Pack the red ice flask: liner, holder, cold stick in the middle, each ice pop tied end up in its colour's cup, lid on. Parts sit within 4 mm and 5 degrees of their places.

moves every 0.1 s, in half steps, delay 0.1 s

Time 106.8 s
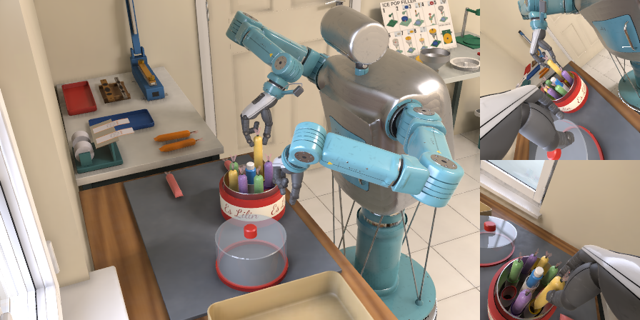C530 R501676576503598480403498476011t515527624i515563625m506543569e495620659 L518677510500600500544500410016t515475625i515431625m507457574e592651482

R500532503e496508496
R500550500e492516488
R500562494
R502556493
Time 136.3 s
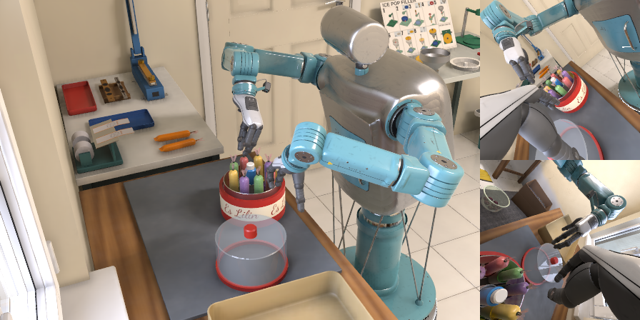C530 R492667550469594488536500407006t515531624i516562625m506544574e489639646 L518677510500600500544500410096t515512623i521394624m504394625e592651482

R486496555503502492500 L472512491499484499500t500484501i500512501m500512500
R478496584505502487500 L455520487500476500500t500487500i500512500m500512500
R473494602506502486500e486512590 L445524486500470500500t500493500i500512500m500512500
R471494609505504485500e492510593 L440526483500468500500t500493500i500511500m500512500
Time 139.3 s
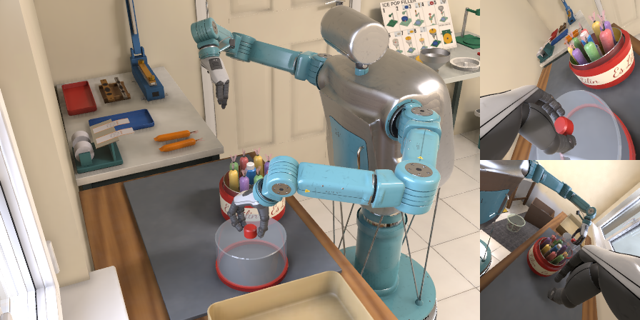C530 R476664617500600500528500404006t515531624i516562625m506544574e491648697 L495697504500600499578500438039t515480624i521426626m504426625e583657484

Lt500496500i500506500m500505500
Lt500496500i500506500m500505500
Lt500496500i500506500m500505500
Lt500499500i500502500m500501500
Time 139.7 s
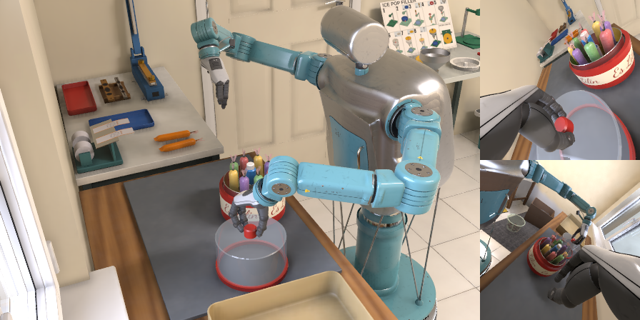C530 R476664617500600500528500404006t515531624i516562625m506544574e491648697 L495697504500600500578500438028t515476624i521434626m504432626e583657484

Lt501486497i500510497m500504498
L501502499t502473491i499518493m500509496
Lt503465486i499524490m500512495
L501488499
L500468500t503466486i499524490m501513495
L498438510e496470504
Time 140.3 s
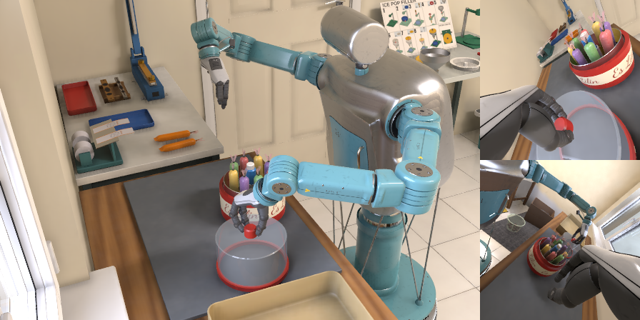C530 R476664617500600500528500404006t515531624i516562625m506544574e491648697 L496696504500600499578500438023t515473624i521436625m504433625e583657484

L499410525e488454508
L502392537
L502388542
L502390542
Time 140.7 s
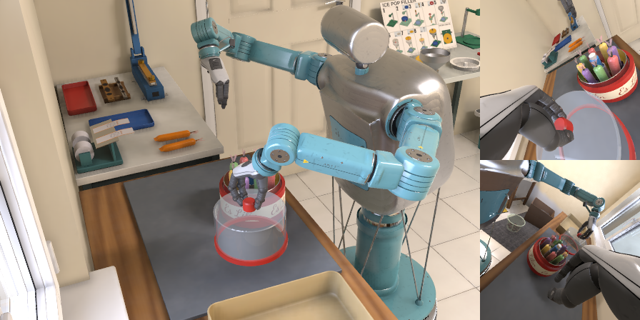C530 R476663617499600500528500404006t515531624i516562625m506544574e491648697 L496677510500600499578500438023t515473624i520436625m504433625e581649485

L502388542
L500394547e477446525
L501406554e478444529
L502424567e479454528
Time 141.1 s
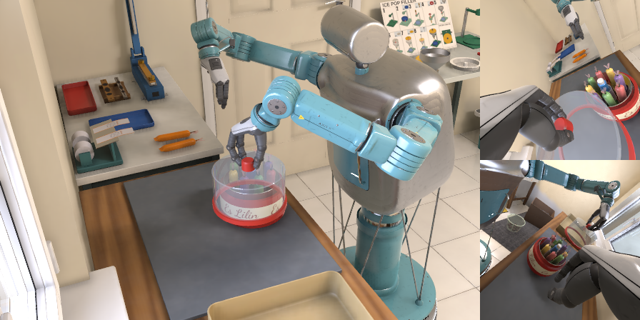C530 R476663617499600500528500404006t515531624i516562625m506544574e491647697 L496655519500600500578500438023t515473624i520436625m504433625e576639489

L502444578e481462526
L503460591
L504478603
L502490610
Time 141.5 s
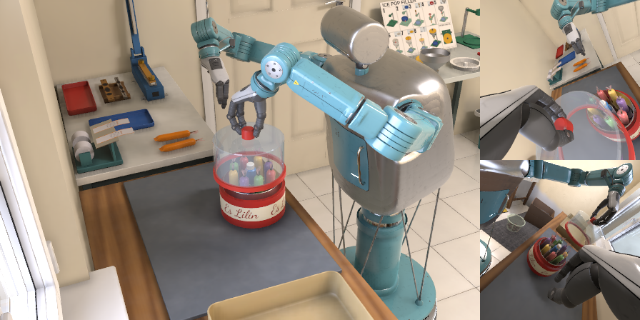C530 R476663617499600500528500404006t515531624i516562625m506544574e491648697 L496644536500600499578500438023t515473624i520436625m504433625e572630495

L502498613e476474530
L504512603
L505532584
L501562557
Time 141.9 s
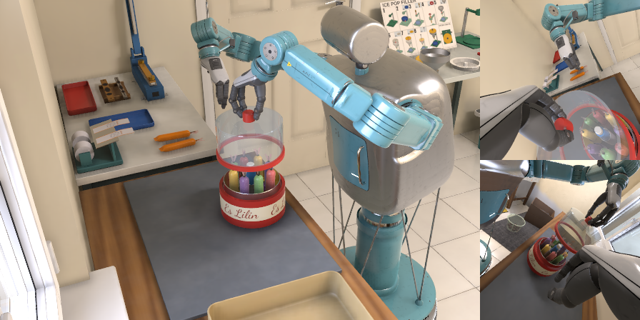C530 R476663617499600500528500404006t515531624i516562625m506544574e491648697 L497645559500600499578499438023t515473624i520436625m504433625e567625501

L499588528
L501588510e501534480
L501568501e506528480
L501542501e505518487
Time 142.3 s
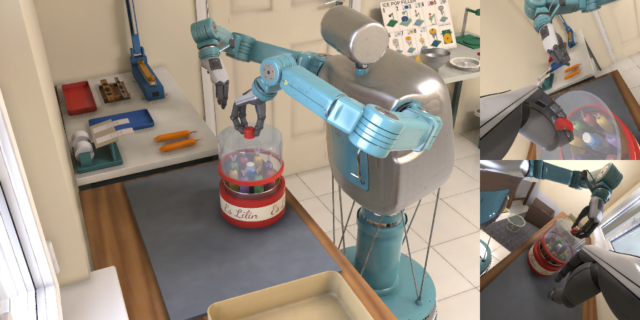C530 R476664617500600500528500404006t515531624i516562625m506544574e491648697 L497662564500600499578500438023t515473624i520436625m504433625e564630500

L500518500e500506497
hold
hold
hold
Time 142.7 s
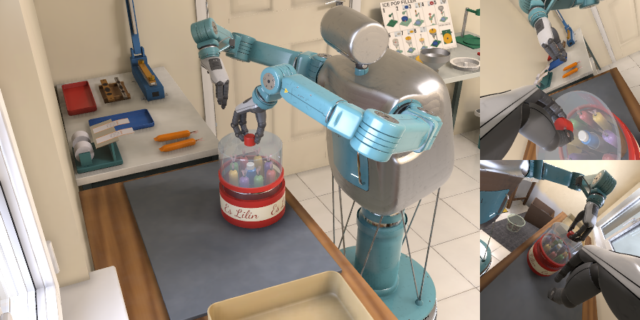C530 R476664617500600500528500404006t515531624i516562625m506544574e491648697 L497666564500600500578500438023t515473624i520436625m504433625e565633499

hold
hold
L500514500
L500528503
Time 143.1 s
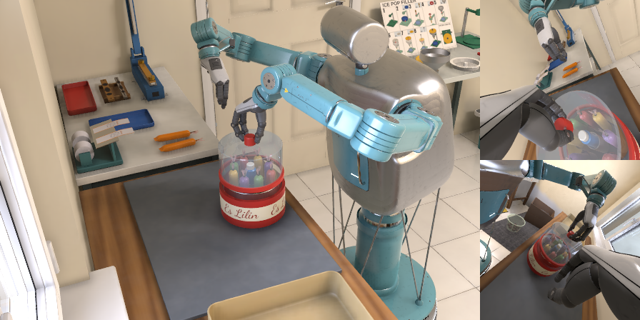C530 R476664617500600500528500404006t515531624i516562625m506544574e491648697 L497666564500600500578500438023t515473624i520436625m504433625e565632499

L500532503499500499500
L501528501
L500520500
L499512499
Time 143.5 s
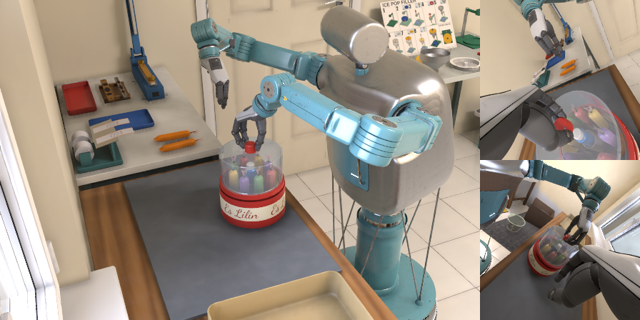C530 R476664617500600500528500404006t515531624i516562625m506544574e491648697 L497673565501600499578499438023t515473624i520436625m504433625e564635498

L500506500
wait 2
Lt501482495i501512496m500507498
L500504500t501500500i500501500m500501500
L500502500t500501500i500499500m500499500
L501498501t500501500i499498500m500498500
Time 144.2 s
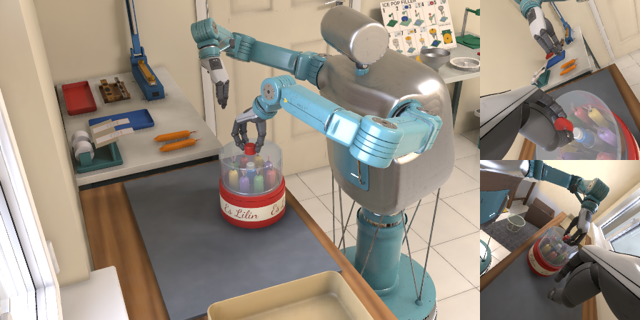C530 R476664617500600500528500404006t515531624i516562625m506544574e491648697 L497673565500600499578499438025t515475624i521435626m504433625e564636498

L503486500t500501500i499498500m500498500
L504468496t500502500i499498500m500497500
L513454476t500508500i500490500m500492500
L525450457t500508500i501488500m500491500e539486480
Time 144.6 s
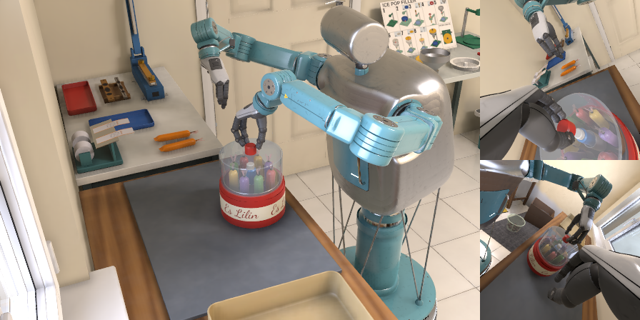C530 R476664617500600500528500404006t515531624i516562625m506544574e491648697 L498669564500600499578499438030t515476624i519433626m504430625e564635498

L539460436i501491500m500494500e558492468
L546468424i501497500m500498500
L548476419t500501500
L546478424m500501500
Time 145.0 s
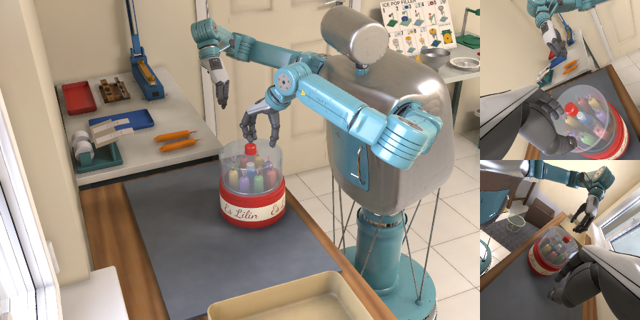C530 R476664617500600500528500404006t515531624i516562625m506544574e491648697 L506661550500600499578499438046t515483624i520422626m504422625e575634492

L537484443
L524488464
L510496482
hold
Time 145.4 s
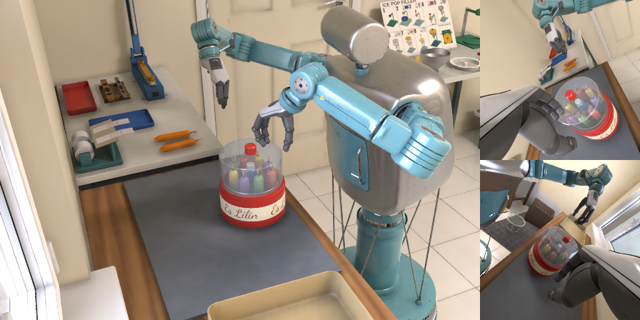C530 R476664617500600500528500404006t515531624i516562625m506544574e491648697 L513658539500600499578499438046t515484624i521423626m504423625e585636487

hold
hold
hold
hold
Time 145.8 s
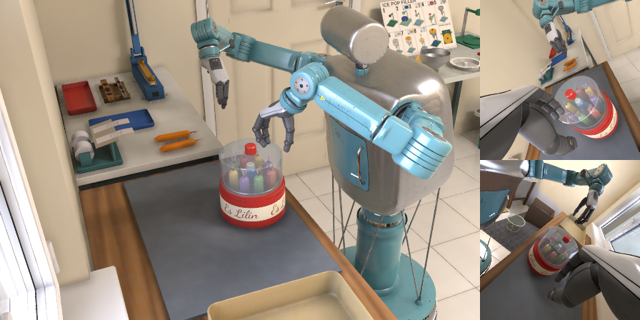C530 R476664617500600500528500404006t515531624i516562625m506544574e491648697 L513658539500600499578499438046t515484624i521423626m504423625e585637487

hold
hold
hold
hold
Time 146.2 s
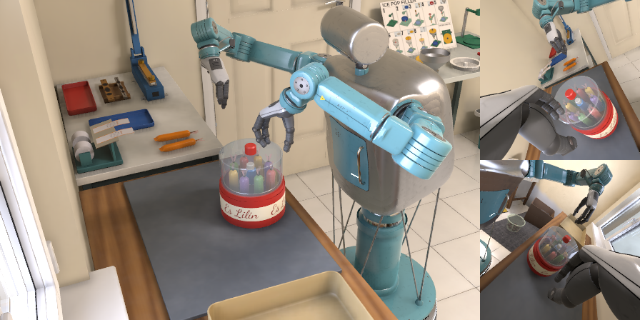C530 R476664617500600500528500404006t515531624i516562625m506544574e491648697 L513658539501600499578499438046t515484624i521423626m504423625e585637487

done
